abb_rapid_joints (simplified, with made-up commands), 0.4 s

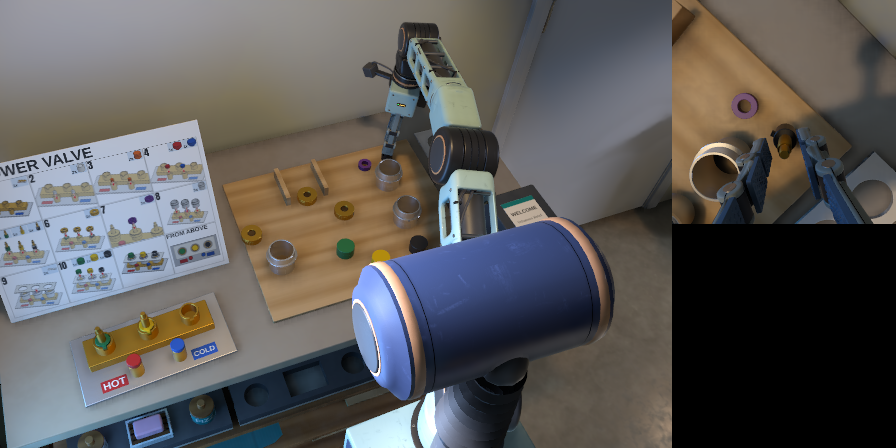R joints 23 63 12 40 -6 76 -73, 691 -201 71, 4 7 -100, 83 -55 0, 30. Torso joints 348. Base. Camera -262 390 1193, 55 -27 -79, -39 -92 5
MoveAbsJ [22.7,63.4,11.5,39.9,-5.8,76.0,-72.6], v10, fine, tool0;
g_MoveTo 30.4;
Set_torso [347.6];
Set_base [0.0,0.0,0.0];

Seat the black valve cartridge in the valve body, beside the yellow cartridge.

MoveAbsJ [22.7,63.8,11.5,41.0,-5.9,74.4,-72.7], v30, fine, tool0;
Set_base [-0.1,-0.1,0.0];
